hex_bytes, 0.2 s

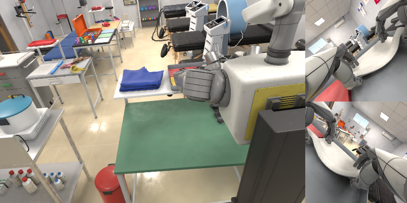R 553 695 1397, -10 94 33, -27 -34 90, 41, tips 14 22 134, 25 79 136, 6 79 135, -11 79 131. L 382 695 1389, 7 94 34, -19 35 -92, 40, tips 14 -22 134, 25 -79 135, 6 -79 136, -11 -79 132. Base. Camera 1028, -6 57 82, 99 10 0

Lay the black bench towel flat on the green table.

8067F87F68008008009BF8008008008008008008008008008008008008098087F48008008009C8800800800800800800800800800800800800800800800
